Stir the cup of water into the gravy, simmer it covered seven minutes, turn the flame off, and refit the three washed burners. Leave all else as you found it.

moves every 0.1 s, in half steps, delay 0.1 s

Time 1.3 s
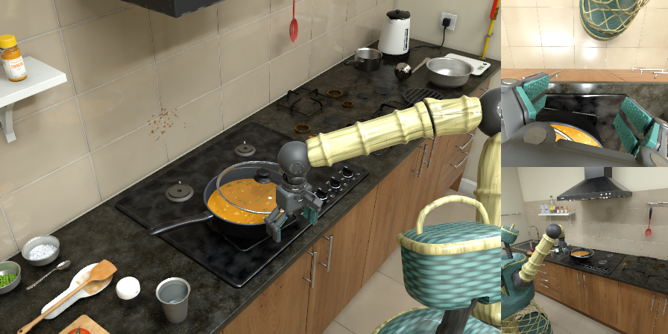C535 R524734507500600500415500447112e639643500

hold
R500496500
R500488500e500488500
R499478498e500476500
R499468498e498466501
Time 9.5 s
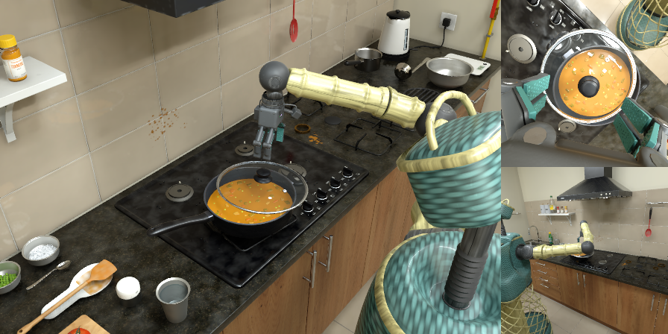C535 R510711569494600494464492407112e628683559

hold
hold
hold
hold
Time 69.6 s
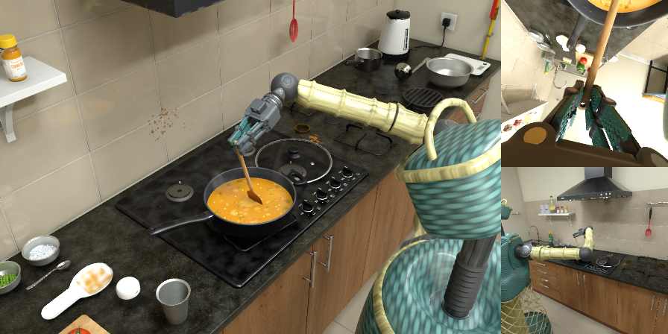C535 R488692548441538429577500436015e635697557

R449498487
R458498459
R483496440
R507494434
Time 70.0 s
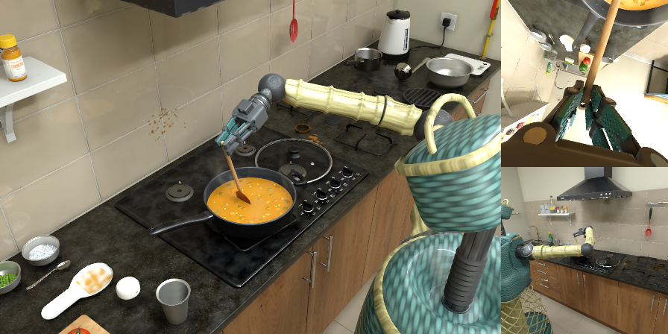C535 R480692548441538429577500436015e628690559

R532494450
R547496473
R549500507
R540502535
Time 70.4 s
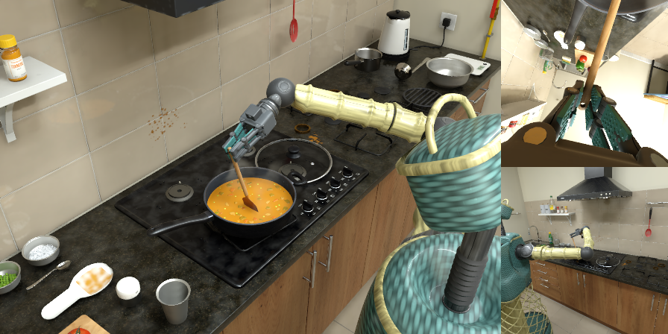C535 R486691538440539430576501435015e634695557

R516502553
R493504559
R469504547
R453502524
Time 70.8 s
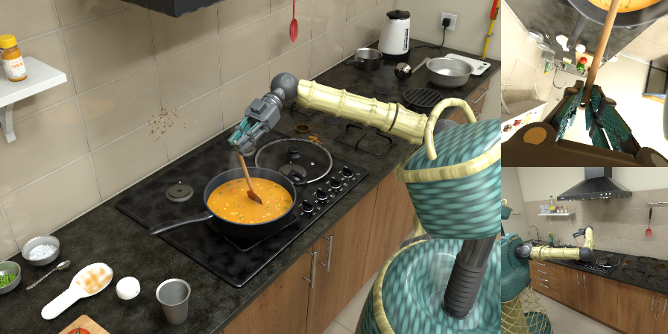C535 R488691548441539429577500436015e635697557

R450502491
R458500462
R483496442
R508494435
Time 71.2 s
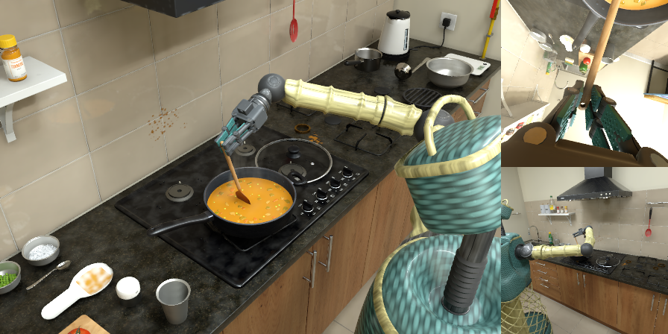C535 R479692546441539429577500436015e628690559

R533496451
R549498475
R549500507
R539500533
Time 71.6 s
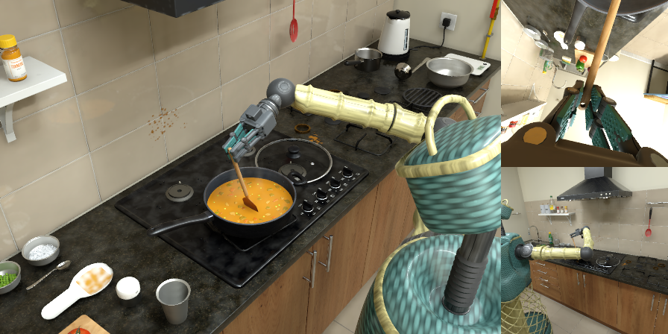C535 R486691538440539430576501435015e634696557

R514502550
R492502552
R488504537
hold
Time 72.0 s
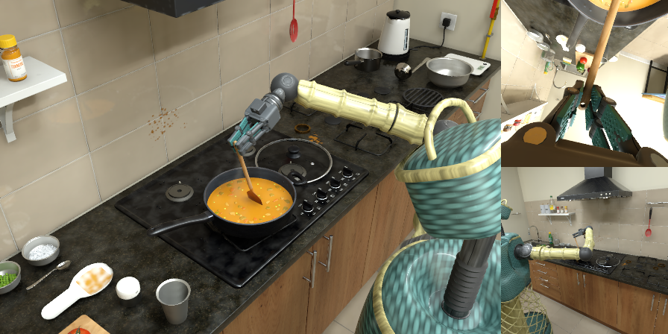C535 R489691546441539429577500436015e635698557

hold
hold
hold
R497496492
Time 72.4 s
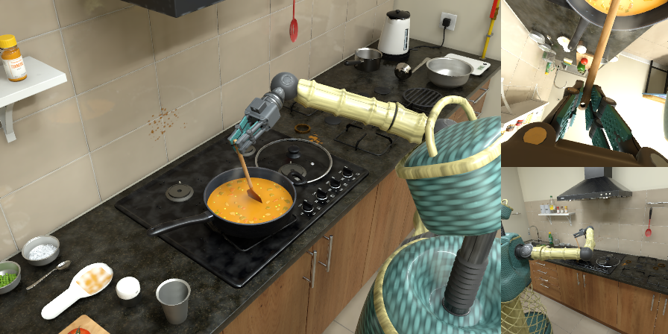C535 R488692549440538430576500435015e635697557

R495496491
R493496488
R493496488
hold
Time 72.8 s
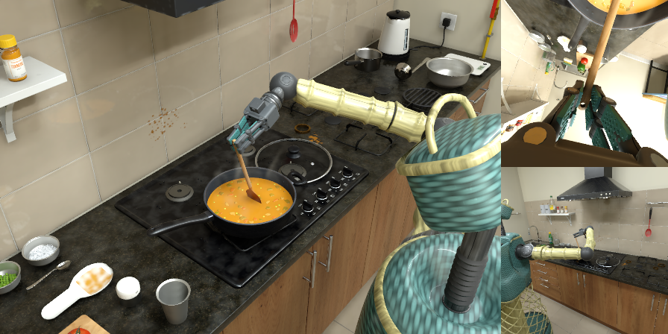C535 R488692548440539430576500436015e634696557

hold
hold
R500498497
R502482499
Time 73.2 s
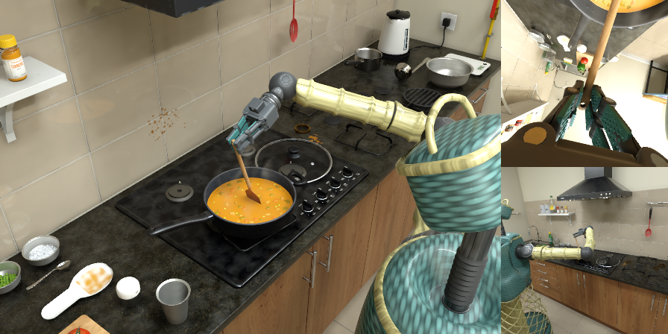C535 R487691547440539430576500436015e634696557

R500464500
R500444500
R498430497
R488426484
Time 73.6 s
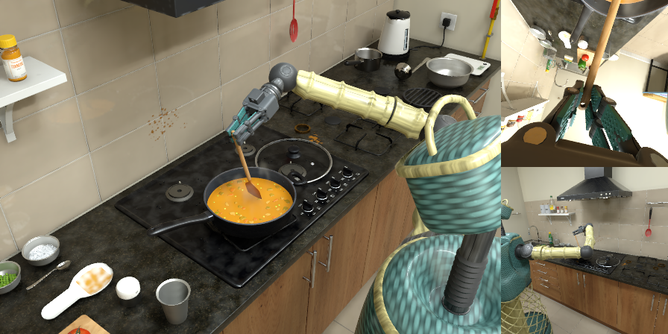C535 R487684547440539430576500435015e633694558

R470434468502500499500
R438462447506500495500
R410490431511500491500
R394508423514500489500
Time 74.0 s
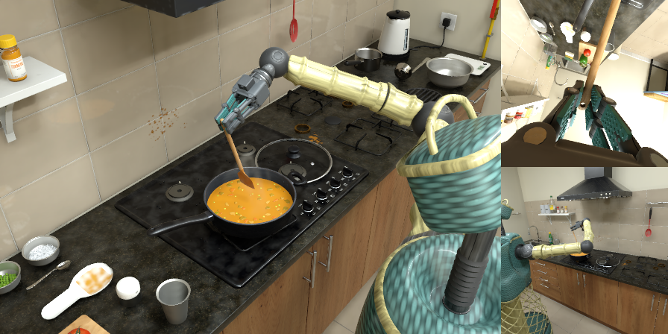C535 R478671540442542431577500436015e625684560

R390512418516502488500e414424504
R390512418516502488500e406430500
R391514420516502488500e400426492
R390516421516502488500e394422484
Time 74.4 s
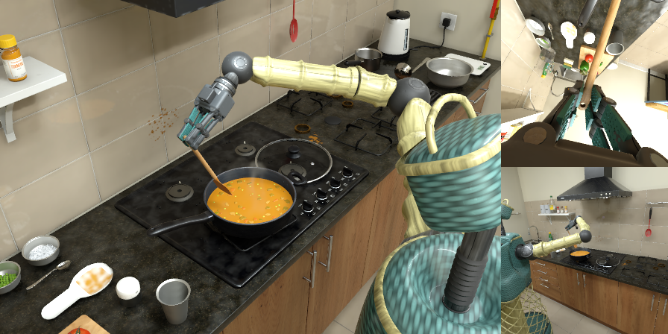C535 R455673524447555436577500436015e605665560

R391518423516502488500e390426477
R395526430517500486500e385430470
R398534438517500486500
R399540439519502485500
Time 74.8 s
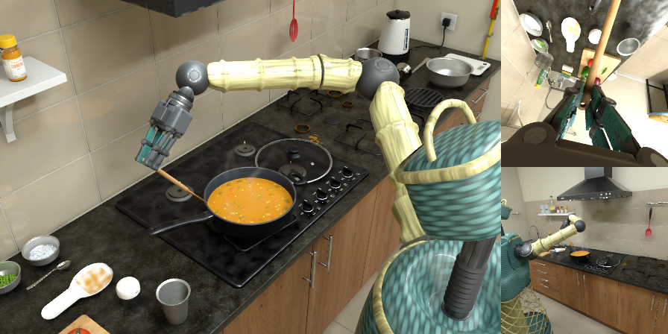C535 R431677506454568443577500436015e580648555

R399544432522502486500
R395542425522502486500
R397540423520502484500e366460427
R398542428520502484500e365468418
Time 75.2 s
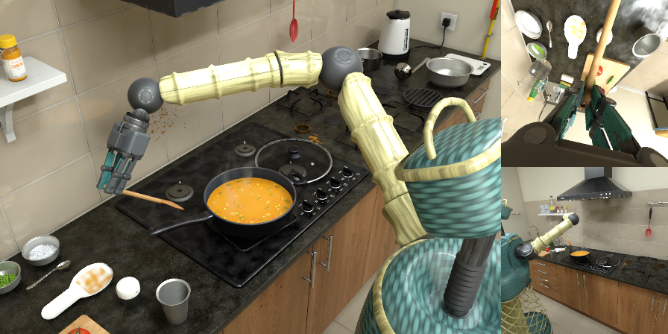C535 R409686492462580454577500436015e553635543

R397546433520502484500
R399548432522500486500
R399552429522500486500
R400558434523502484500
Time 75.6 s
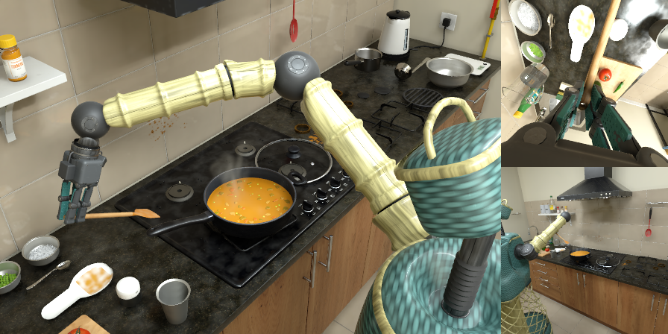C535 R388696478473590467577499436015e523630523

R402566440522502483500
R404568443522500483500e378548380
R408568445523500484500e383564376
R414568448523502484500
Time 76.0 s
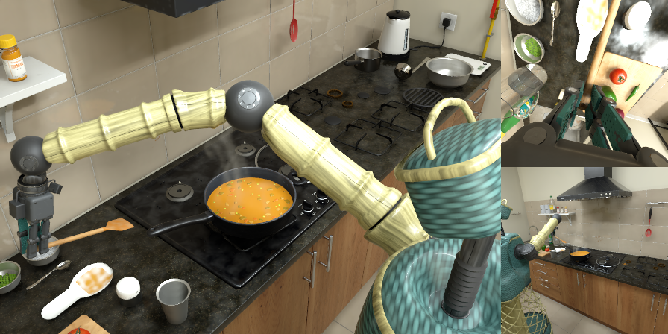C535 R369707466484596479577499436015e496635498

R421570450522502486500
R438582460520500487500
R462598474519500488500
R483608491517500489500
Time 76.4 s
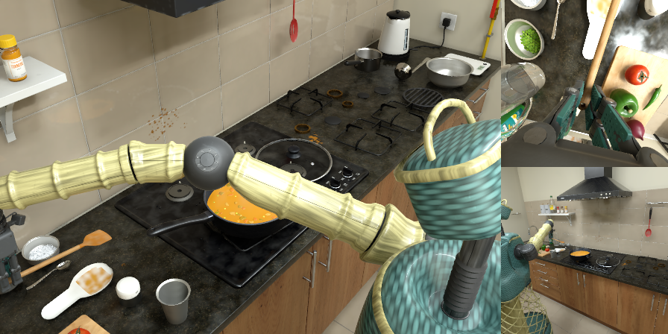C535 R352725455497600495577499436015e474654471

R494610499515500490500
R498602501511500491500
R500590500509500493500
R501578502
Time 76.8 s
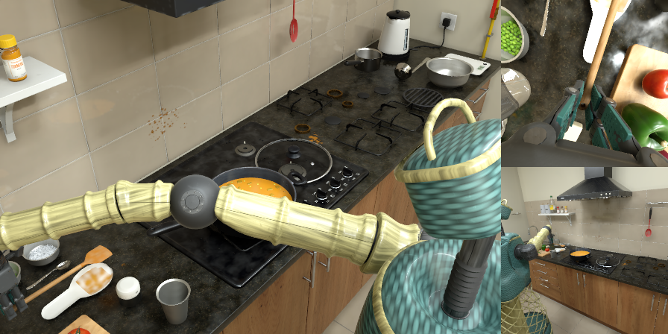C535 R350745454504600504576500436015e467671459

R501570502e493546501
R502562503
R502556503
R501544502
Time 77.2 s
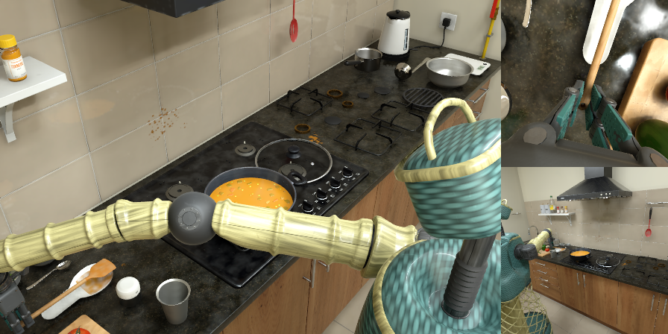C535 R350761454505600506576500436015e465682458

R500530500
R500518500
hold
hold
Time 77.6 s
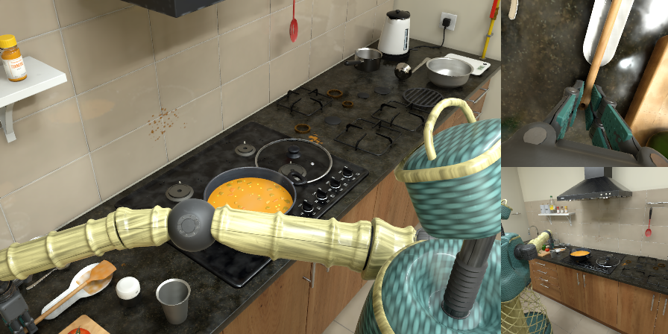C535 R350768455505600506576500436015e464686457

R500502500500500500521
hold
R500502497
hold
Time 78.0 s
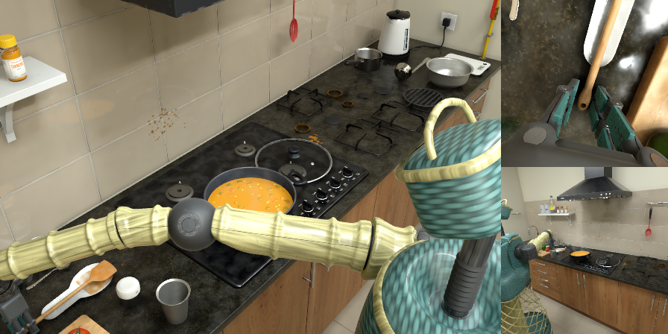C535 R350768455505600506576500435035e465686457

hold
hold
R499484498
R502464503500500500540
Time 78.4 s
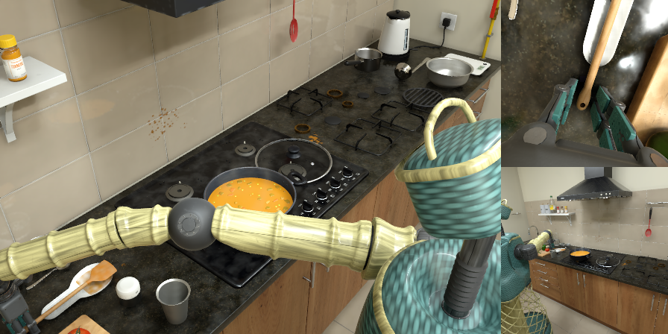C535 R350768455505600506576500435036e465685457

R517444525500504500540
R536436553500510500539
R557442582500516500500
R571456600500520500500e555408609
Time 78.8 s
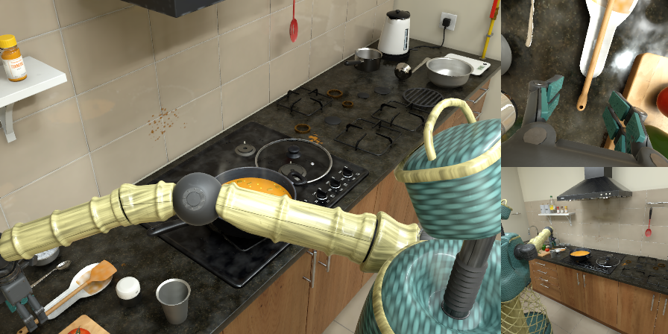C535 R354758460505600506574501433079e468674465

R574462607498520501500
R575464609497520500500
R576464610497520500500
R578464609499520498500e568446587
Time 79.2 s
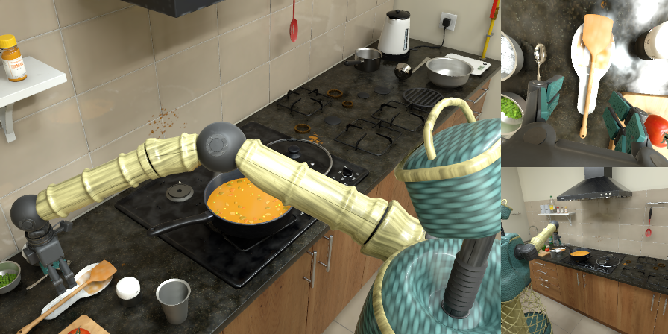C535 R371749485505600505562501422080e480655487

R576462610499520498500e571452581
R576464610499522498500e572458576
R576464610500522500500e574460572
R575464609500520500500e575464566
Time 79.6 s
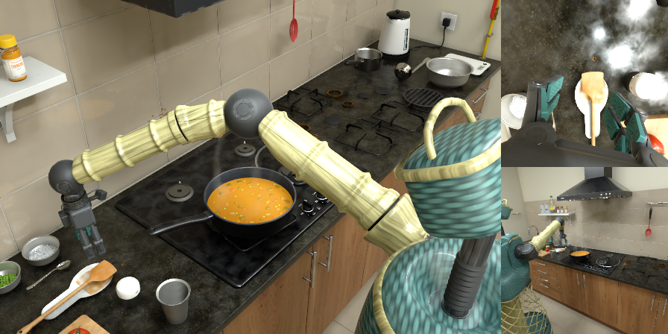C535 R387741508505600504549501413080e495644505

R575464609500520500500e572470560
R574464607500520500500e572474556
R574464607499520498500e572478553
R574464607499520498500e573480547
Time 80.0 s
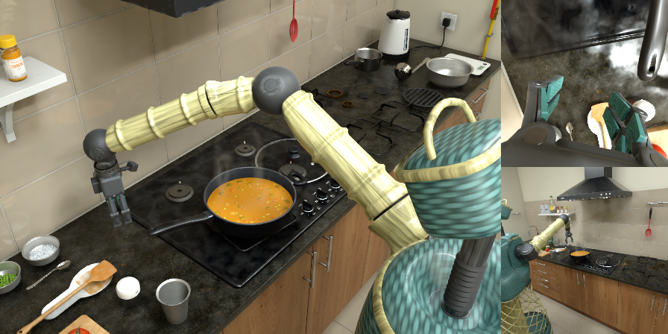C535 R404734532504600502536501407080e512637518

R575466606500520500500e573484547
R577468605500520500500e572486543
R585472601500520500500e576488542
R591482597500520500500e582490543
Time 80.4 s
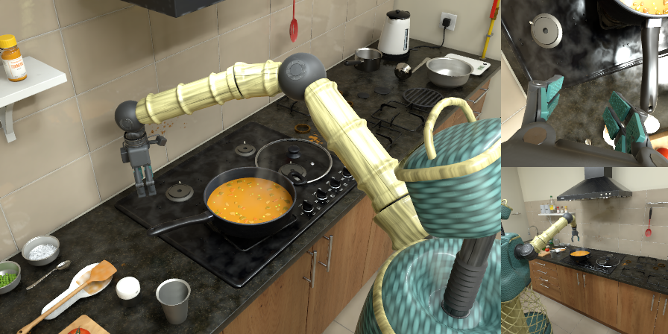C535 R420727555504600501521500402080e528633529

R599492590500520500500e585492543
R604500584500522500500e588494541
R607508579500522500500e592498537
R610510576503520500500e594502536
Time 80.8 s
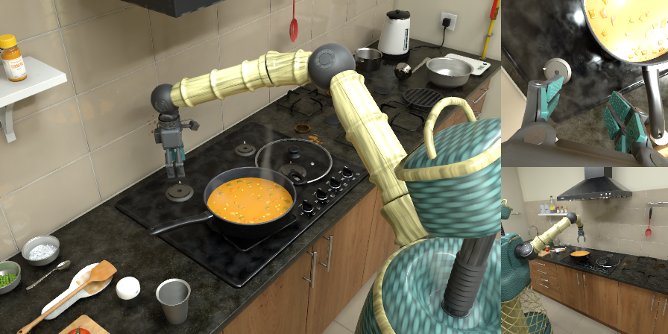C535 R442726574503600500506500400080e547631538

R612512572503520500500
R612514572500520500500
R612514572500520500500
R611512573500520500500e591518525
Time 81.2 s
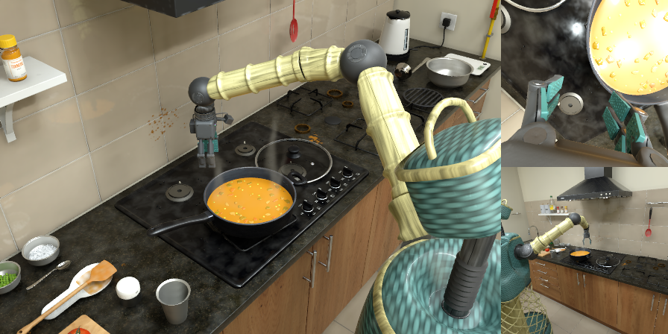C535 R466730590502600500491500400080e568632546

R612512572500522500500e590522524
R614514574502522499500e586524519
R612512575502520499500e582524514
R611512573502520499500e581528513
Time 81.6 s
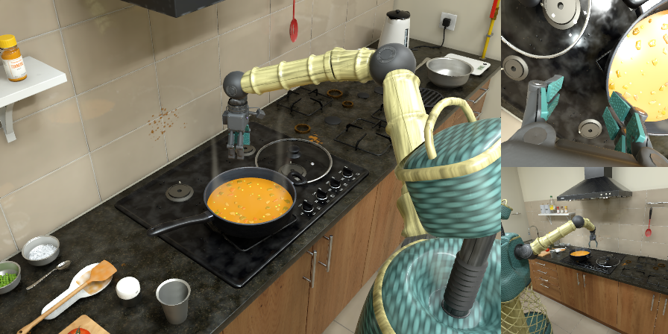C535 R491733606501600500475500403080e588637551

R612512572502520499500
R614512574500520500500
R614510574500522500500e569530504
R611512573502522499500e564532503
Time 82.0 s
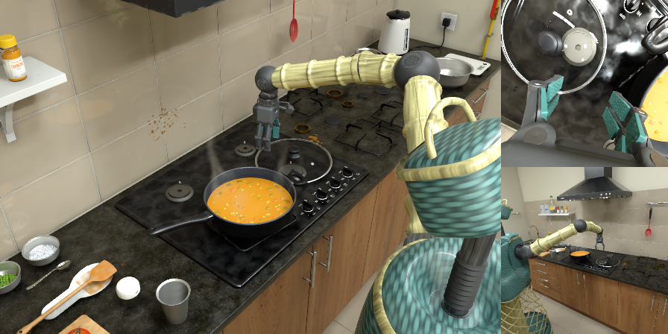C535 R515736622500600499461499408080e605643553

R599514565502518499500e547522501
R582514553502514499500e516494495
R549520527503510498500e489478493
R519518505e476482496
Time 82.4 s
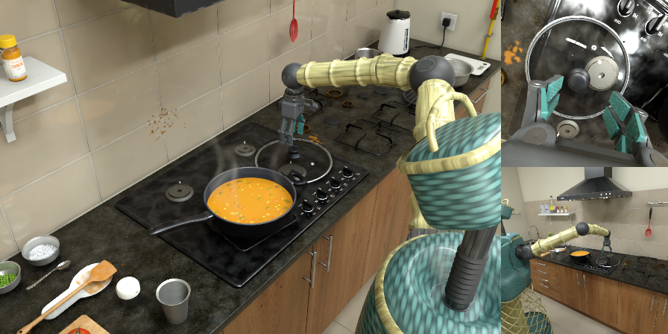C535 R535742636499600499450498414080e616646553

R501508489e480500503
R496492482e489516509
hold
hold
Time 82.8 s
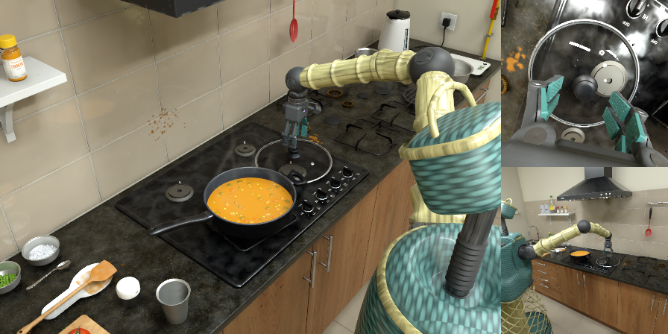C535 R538746638500600500448499414080e613639550

R486488483
hold
hold
hold
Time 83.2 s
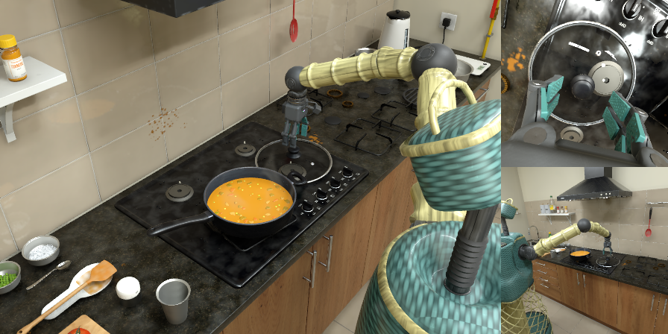C535 R537744636500600500448500414080e614636548

hold
hold
hold
R494502499
